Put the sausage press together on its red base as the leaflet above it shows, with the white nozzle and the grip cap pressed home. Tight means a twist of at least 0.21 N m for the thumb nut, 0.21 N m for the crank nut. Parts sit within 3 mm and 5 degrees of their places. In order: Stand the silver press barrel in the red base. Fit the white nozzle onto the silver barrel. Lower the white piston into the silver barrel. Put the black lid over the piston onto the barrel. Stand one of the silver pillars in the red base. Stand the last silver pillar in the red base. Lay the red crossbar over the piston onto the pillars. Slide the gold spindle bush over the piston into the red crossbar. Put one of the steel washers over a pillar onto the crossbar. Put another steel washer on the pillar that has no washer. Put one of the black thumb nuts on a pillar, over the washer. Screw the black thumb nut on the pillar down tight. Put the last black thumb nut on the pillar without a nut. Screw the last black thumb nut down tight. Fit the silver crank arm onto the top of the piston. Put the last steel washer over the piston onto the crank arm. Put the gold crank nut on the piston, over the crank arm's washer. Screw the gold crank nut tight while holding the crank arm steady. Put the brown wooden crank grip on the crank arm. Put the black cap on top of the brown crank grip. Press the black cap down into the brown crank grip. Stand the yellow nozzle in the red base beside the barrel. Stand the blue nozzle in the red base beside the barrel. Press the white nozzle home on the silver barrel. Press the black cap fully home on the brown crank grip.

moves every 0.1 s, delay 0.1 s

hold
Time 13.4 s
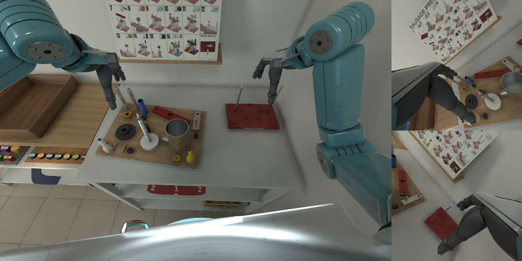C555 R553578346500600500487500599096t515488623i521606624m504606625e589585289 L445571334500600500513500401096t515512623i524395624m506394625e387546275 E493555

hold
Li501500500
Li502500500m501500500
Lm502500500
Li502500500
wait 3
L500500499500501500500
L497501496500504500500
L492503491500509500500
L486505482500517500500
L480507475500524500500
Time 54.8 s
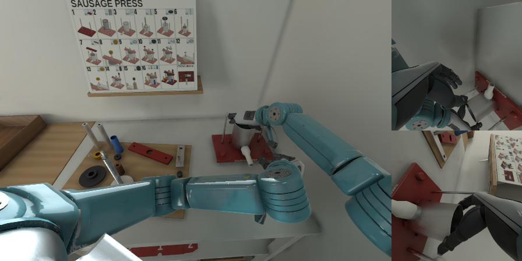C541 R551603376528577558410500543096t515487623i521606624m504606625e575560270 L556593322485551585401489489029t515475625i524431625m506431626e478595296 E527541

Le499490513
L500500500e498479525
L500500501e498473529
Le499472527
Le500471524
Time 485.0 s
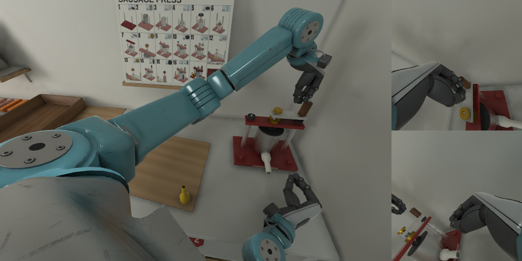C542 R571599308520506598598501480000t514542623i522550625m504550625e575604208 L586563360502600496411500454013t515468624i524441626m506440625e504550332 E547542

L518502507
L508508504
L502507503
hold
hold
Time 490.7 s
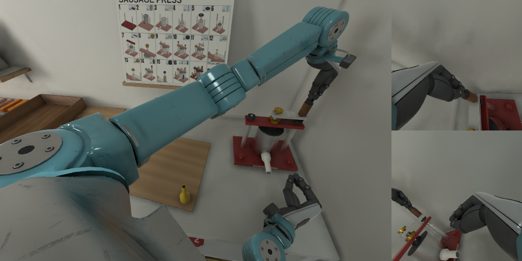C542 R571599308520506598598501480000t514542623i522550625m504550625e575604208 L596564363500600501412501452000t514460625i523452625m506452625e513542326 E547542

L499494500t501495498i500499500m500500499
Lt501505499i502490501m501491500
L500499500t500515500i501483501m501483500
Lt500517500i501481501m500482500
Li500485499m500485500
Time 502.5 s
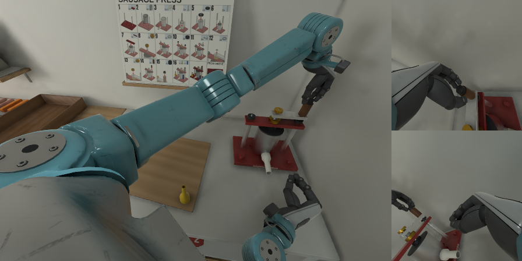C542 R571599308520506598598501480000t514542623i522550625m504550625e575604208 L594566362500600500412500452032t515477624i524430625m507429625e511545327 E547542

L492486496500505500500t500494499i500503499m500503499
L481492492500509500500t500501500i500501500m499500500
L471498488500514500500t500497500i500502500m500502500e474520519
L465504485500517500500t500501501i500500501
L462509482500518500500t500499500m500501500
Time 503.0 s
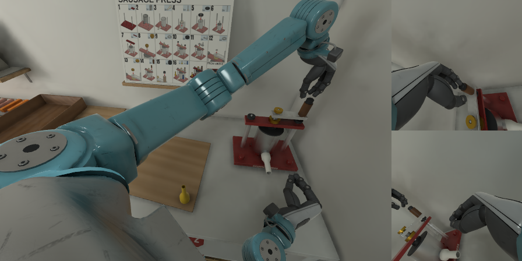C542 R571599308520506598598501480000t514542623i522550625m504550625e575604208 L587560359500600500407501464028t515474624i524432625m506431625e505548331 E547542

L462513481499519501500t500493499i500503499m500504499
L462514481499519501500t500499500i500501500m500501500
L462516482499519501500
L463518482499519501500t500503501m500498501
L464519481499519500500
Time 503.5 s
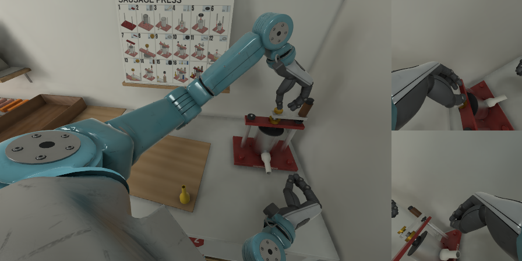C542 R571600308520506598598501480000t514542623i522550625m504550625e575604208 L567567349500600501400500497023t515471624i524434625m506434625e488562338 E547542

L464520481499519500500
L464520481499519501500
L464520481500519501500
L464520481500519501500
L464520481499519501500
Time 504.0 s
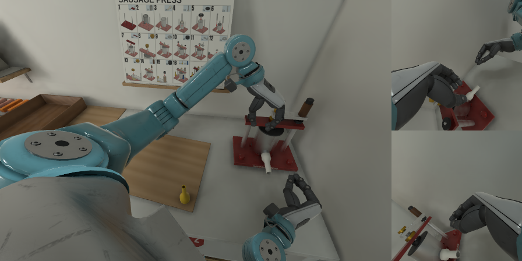C542 R571599308520506598598501480000t514542623i522550625m504550625e575604208 L548577339500600501405500531025t515473625i524433626m506433625e472573338 E547542

L464520481499519500500
L464520481499519500500
L464519481499519501500
L464519482500519501500
L464520482500519501500
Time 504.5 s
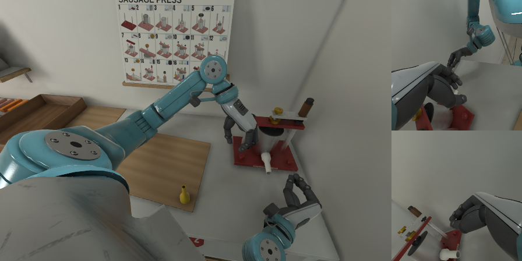C542 R571599308520506598598501480000t514542623i522550625m504550625e575604208 L529587329501600500421500562025t515473625i524433626m506433625e455579335 E547542

L464519482499519500500
L464519482499519500500e464494495
L464519482500518501500e464489496
L464519481500518501500
L465519481499519501500
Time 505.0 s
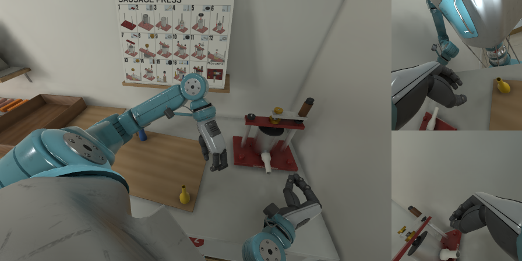C542 R571599308520506598598501480000t514542623i522550625m504550625e575604208 L510598319501600501447500585025t515473625i524433626m506433625e437578332 E547542

L466518482499518501500
L468517484500516500500
L476513488500513500500
L485508493500508501500
L493504497500504501500
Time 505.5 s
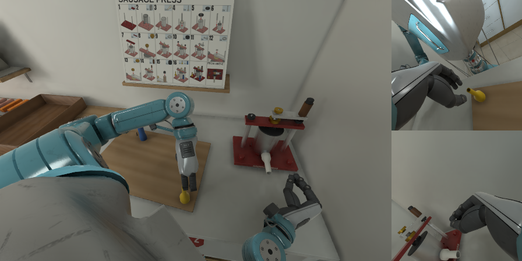C542 R571599308520506598598501480000t514542623i522550625m504550625e575604208 L493607310501600500475500597025t515473625i524433626m506433625e423575327 E547542

hold
hold
hold
L500512500
L500524500t500496500i500504500m500503500
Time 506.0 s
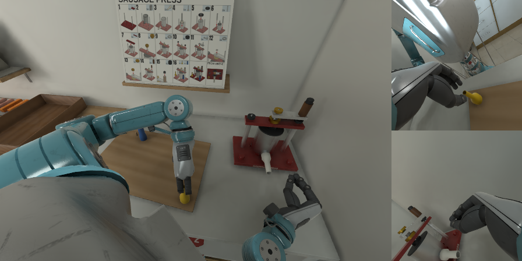C542 R571599308520506598598501480000t514542623i522550625m504550625e575604208 L491608309500600500479500598025t515473625i524433626m506433625e422575326 E547542

L500526499t500494500i500506500m500505500
L500521499t500494500i500506500m500505500
L500512500t500495500i500506500m500505500
Lt500496500m500505500
Lt500497499i500503499m500502499
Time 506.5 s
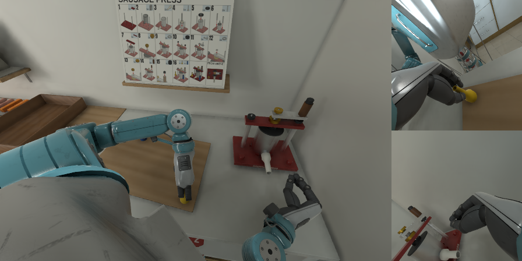C542 R571599308520506598598501480000t514542623i522550625m504550625e575604208 L491618309500600500479500598012t515467625i524440626m506439625e421578323 E547542

Lt500492497i499505498m500504498
Lt501489496i499506498m500505498
L500499500t501491498m500504499
L500495500t501493498
L500491500
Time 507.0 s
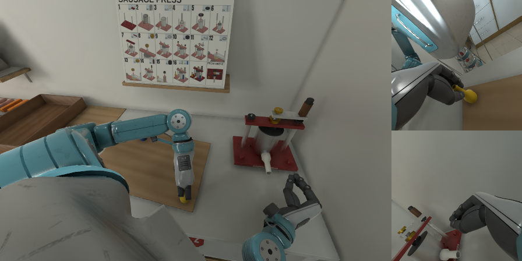C542 R571599308520506598598501480000t514542623i522550625m504550625e575604208 L491618309500600500479500598006t515463624i524443625m507442625e421578323 E547542

L500489500
L500489500i499504499
L500493500
L500497500
hold
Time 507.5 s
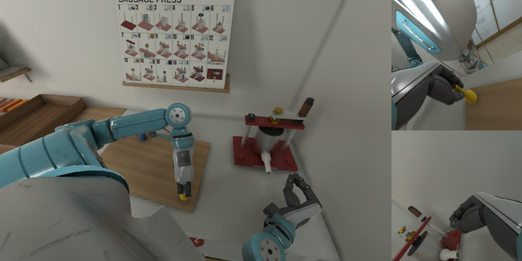C542 R571599308520506598598501480000t514542623i522550625m504550625e575604208 L491613309500600500478500598006t515463624i524442626m507442625e421576325 E547542

Lt501494499
Lt501495499
L504500503500498500500
L511499508500494500500i499503499m500502499
L520498515499490500500t501496499
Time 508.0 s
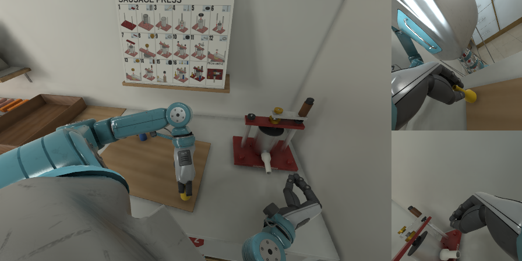C542 R571599308520506598598501480000t514542623i522550625m504550625e575604208 L492613310500600500476500597007t515464624i524443626m507442625e422576325 E547542

L527497520499486500500t501497499m500501499
L532497523499484500500i500502499
L534497525499483499500
L535497526500482499500t500496499
L535497525500482500500t501493498i499504499m499503499
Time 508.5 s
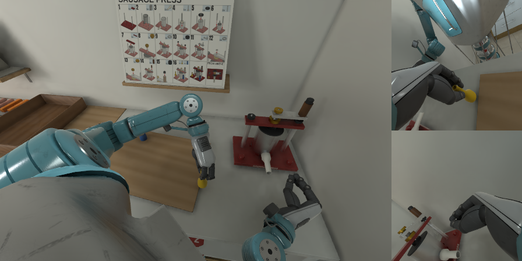C542 R571599308520506598598501480000t514542623i522550625m504550625e575604208 L508612321500600498451502587007t516464624i524442625m507442624e432581328 E547542

L535496525499482500500t501490497i499505498m499504498
L535496526499482499500i499506498
L535497526500482499500t501490497
L535497525500482500500m500504499
L534496525500482500500
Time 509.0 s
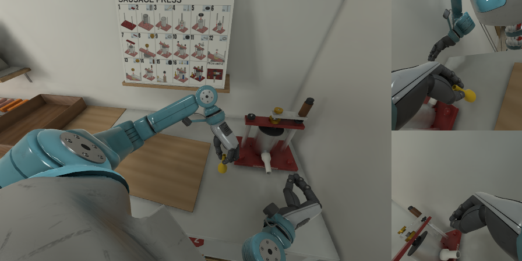C542 R571599308520506598598501480000t514542623i522550625m504550625e575604208 L527610335501600497425503566005t516463624i524443625m506442624e446584331 E547542

L534495526500482499500
L534494525499482499500
L533495524499483499500t500493498i498504499
L527499520500486500500t500494498m500503499
L520504515500490500500
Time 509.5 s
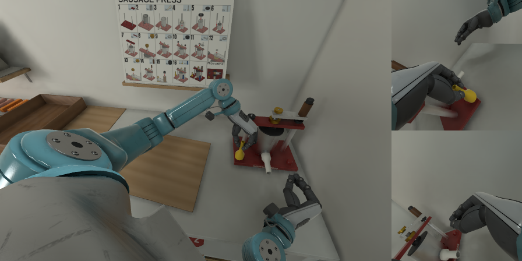C542 R571599308520506598598501480000t514542623i522550625m504550625e575604208 L544608348502600495408504539005t516463624i524443625m506442625e461583333 E547542

L511508508501494499500t500495499i499504499m500502499
L504510503t500498499i500502499m500501499
hold
L500502500500500500500
Lt500496499
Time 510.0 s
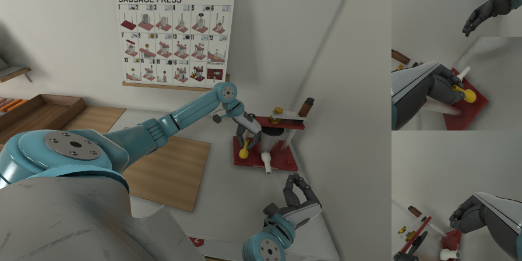C542 R571599308520506598598501480000t514542623i522550625m504550625e575604208 L549611352503600496405504532007t515464624i524443625m506442624e465584333 E547542

Lt500493498i499503499m500503499
Lt500492498i499504499
L499501499501500502500
L498503498502500503500
L499505498
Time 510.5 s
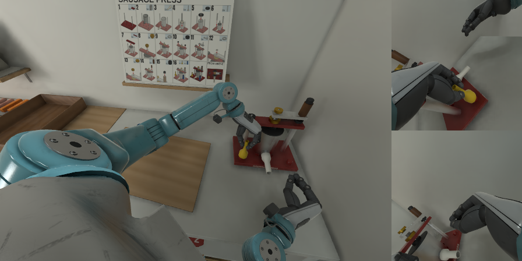C542 R571599308520506598598501480000t514542623i522550625m504550625e575604208 L548611351501600496405502532006t515463624i524443625m506442624e465583333 E547542

L499507499t500494499
L500505500t500495499
Li499503499
L500501500t500496498i499502499m500502499
Lt500498499m501501500
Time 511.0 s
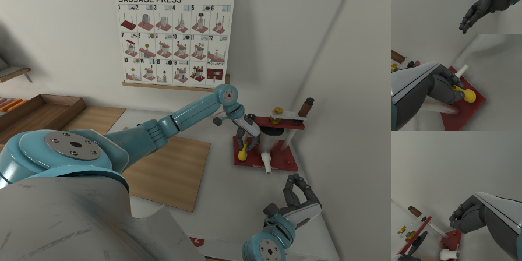C542 R571599308520506598598501480000t514542623i522550625m504550625e575604208 L548613351500600497405501532006t515464624i524443625m506442624e465584332 E547542

hold
L500503500t500497499
L500505500t500496499
L500505500t500499500i500501500m500501500
Lt500501500i500499500m499500500
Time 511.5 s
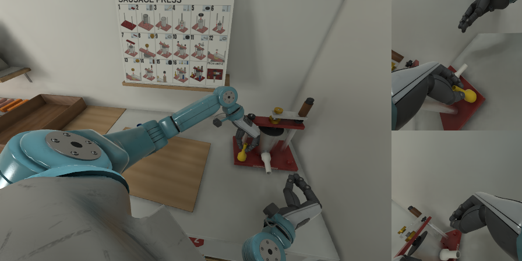C542 R571599308520506598598501480000t514542623i522550625m504550625e575604208 L548615351500600497405501532007t515464624i523443625m507442625e465584332 E547542

Li500498500m500499500
Lt500502500i500497500m500498500
L500501500t500503500i500497500m500497500
Lt500506500i500494500m500493500
Lt500506500i500493500
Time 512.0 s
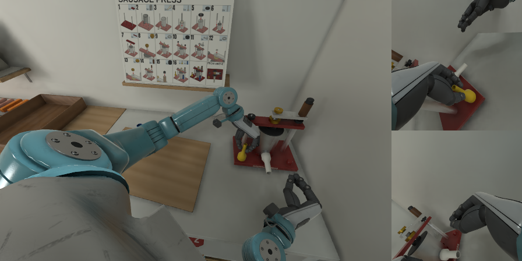C542 R571599308520506598598501480000t514542623i522550625m504550625e575604208 L548616351500600497405501532013t515467624i524440625m506439625e465585332 E547542

hold
hold
L500492500
L500484500
L499478501
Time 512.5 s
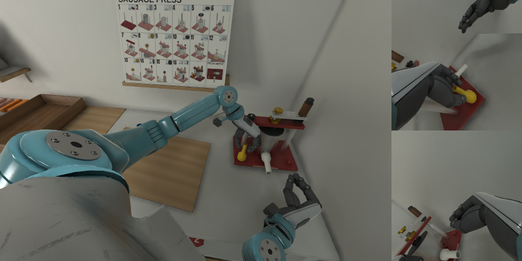C542 R571599308520506598598501480000t514542623i522550625m504550625e575604208 L548613351501600497405501532024t515472624i524434625m506434625e465584332 E547542

L496477501t500503500i500498500m500497500
L486480504500497500500t500507500i500493500m500493500
L474486508500495501500
L461493511500494500500
L452497514500493500500e456499497
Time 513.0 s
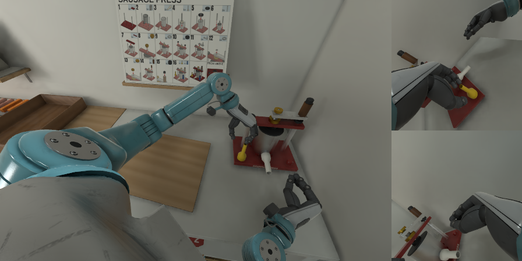C542 R571599308520506598598501480000t514542623i522550625m504550625e575604208 L540603353500600498404501528036t515478624i524427625m507428625e460581335 E547542

L448499515500492500500e453497494
L447500515500492501500e452493493
L447501515500492501500
L448502515500491501500
L448502516500491500500
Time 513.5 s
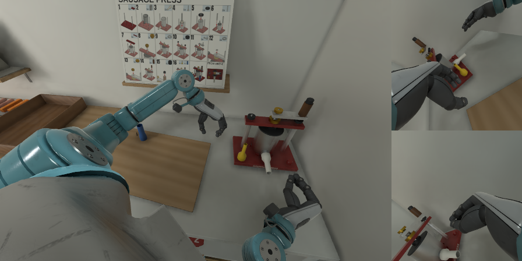C542 R571599308520506598598501480000t514542623i522550625m504550625e575604208 L512603361501600498401501513038t515479624i524427625m507427625e435578331 E547542

L448502516500492500500
L448502515500492501500e469496481
L447502515500492501500
L447502515500492501500
L447502515501491501500
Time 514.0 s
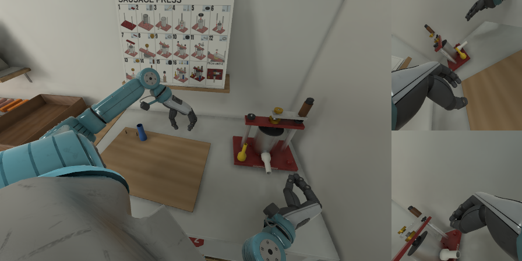C542 R571599308520506598598501480000t514542623i522550625m504550625e575604208 L484604369501600499400501498038t515479624i524427625m507427625e416575322 E547542

L447502516501491501500
L447502516500491501500
L447502515500492501500
L447503515500492501500
L449505515500492501500
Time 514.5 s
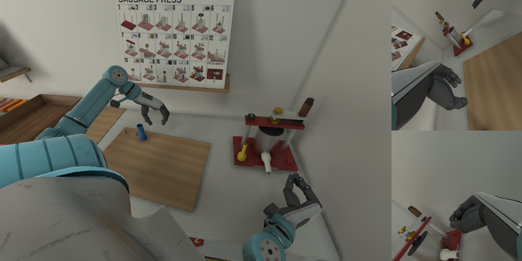C542 R571599308520506598598501480000t514542623i522550625m504550625e575604208 L456604377501600500402501482038t515479624i524427625m507427625e409577313 E547542

L454508514500492501500
L465508510500494501500
L478507506500496501500
L489504503
hold
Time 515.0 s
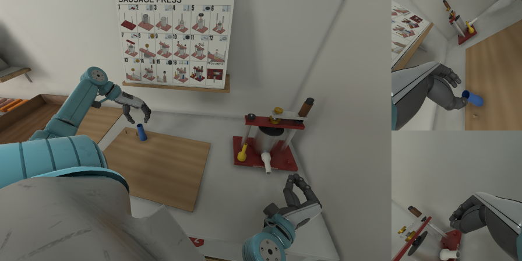C542 R571599308520506598598501480000t514542623i522550625m504550625e575604208 L437607382501600500404501472038t515479624i524427625m507427625e407576311 E547542

hold
hold
L500505499
L500511498
L500517499
L500520499t501497500i500502500m500502500
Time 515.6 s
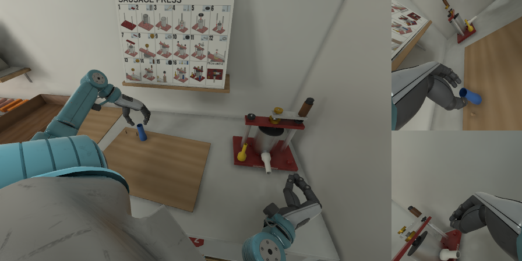C542 R571599308520506598598501480000t514542623i522550625m504550625e575604208 L437610382500600500404500472038t515479624i524427625m507427625e407577310 E547542

L500518499t501491500i500508500m500508500
L500513500t500488500i500511500m500511500
L500506500t500489500i500512500m500512500
L500502500t500499500i500501500m500501500
Lt501493497i499501499m500502498
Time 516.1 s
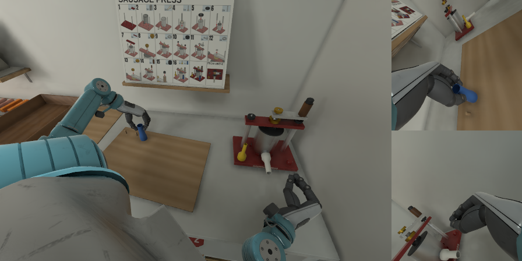C542 R571599308520506598598501480000t514542623i522550625m504550625e575604208 L437617382500600501404500472020t515472625i524436626m507436626e408580309 E547542

Lt502485495i499504498m499504497
Lt502481494i499507498m499507497
Lt501484495i499508498m499508497
L500496500t501483495i499510497m500509497
L500491500m500510497
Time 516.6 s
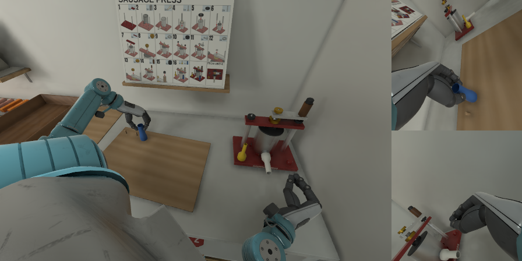C542 R571599308520506598598501480000t514542623i522550625m504550625e575604208 L437617382500600500404500472019t516469624i524435625m506435625e408580309 E547542

L500488500
L500488500
L500492500
hold
hold
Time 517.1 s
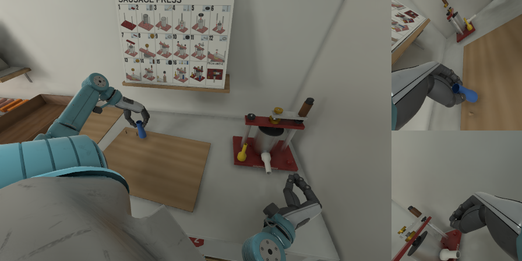C542 R571599308520506598598501480000t514542623i522550625m504550625e575604208 L437612382500600500404500472019t515469624i524436625m506436625e408578309 E547542

hold
L508498498
L517496495500501500500
L531493491
L542490487500501500500
L549488485500502500500
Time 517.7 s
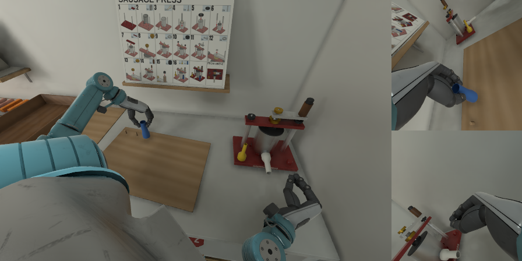C542 R571599308520506598598501480000t514542623i522550625m504550625e575604208 L442611380500600500404500472019t515469624i524436625m506436625e408579309 E547542

L552487484500502499500e503499506
L553486484500502499500e504496509
L552486483500502499500
L552486484500502499500
L552486484500502499500
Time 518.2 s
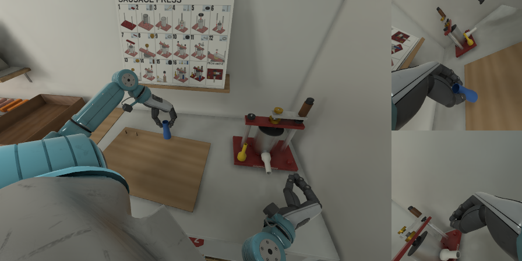C542 R571599308520506598598501480000t514542623i522550625m504550625e575604208 L471604372500600501403500476019t515469624i524436625m506436625e411579313 E547542

L553485484500502499500
L553485484500502499500
L552484485500502499500
L552484485500502499500e526486527
L552484484500502499500e536497525
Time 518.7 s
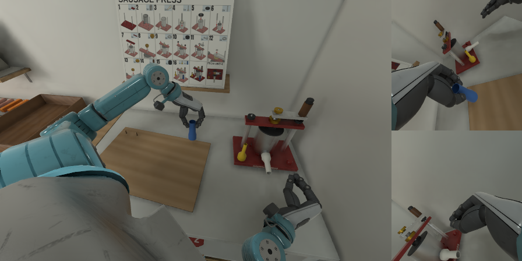C542 R571599308520506598598501480000t514542623i522550625m504550625e575604208 L499596363500600501402500479019t515469624i524436625m506436625e418571325 E547542

L553484484500502499500e545507522
L553485485500502499500e552511518
L553487485501502499500
L553490484501502500500
L554493483500502500500
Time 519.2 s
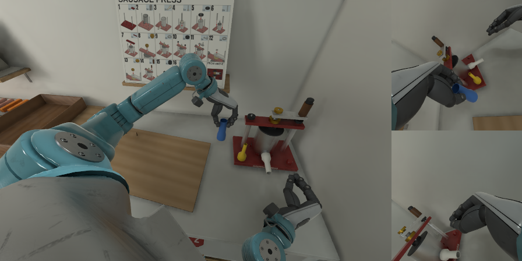C542 R571599308520506598598501480000t514542623i522550625m504550625e575604208 L524589356500600501402500482019t515469624i524436625m506436625e442573336 E547542

L554497484500502499500
L554501485500502499500
L554505487501502499500
L554510490501502499500
L553516493500502499500
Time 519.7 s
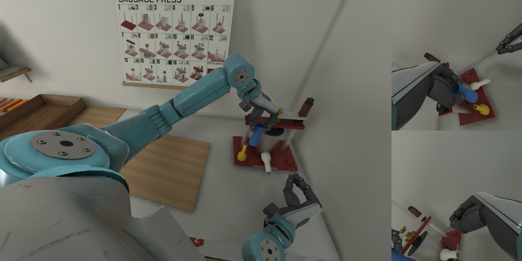C542 R571599308520506598598501480000t514542623i522550625m504550625e575604208 L556587347500600502401500486019t515469624i524436625m506436625e471575337 E547542

L552521495500502499500
L552525497501502499500
L550528499501502499500
L545531501
L537531502500501499500
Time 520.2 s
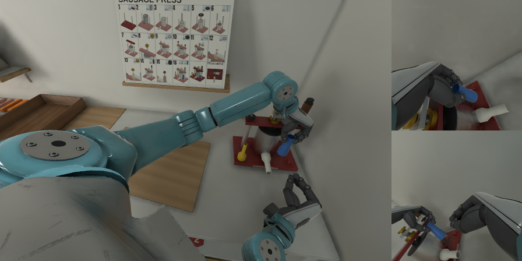C542 R571599308520506598598501480000t514542623i522550625m504550625e575604208 L584598345500600502400500490019t515469624i524436625m506436625e494574330 E547542

L523525502
L510519502
L502511502
hold
hold
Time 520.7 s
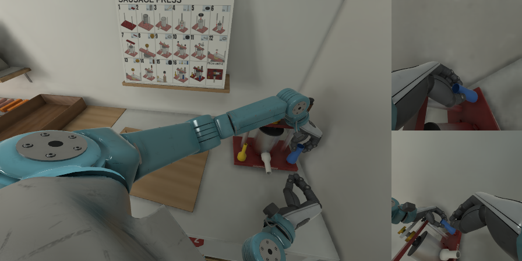C542 R571599308520506598598501480000t514542623i522550625m504550625e575604208 L595610345501600502400501491019t515469624i524436625m506436625e503573324 E547542

hold
L499502500501501500500
L498504499
L499506499
L500506500
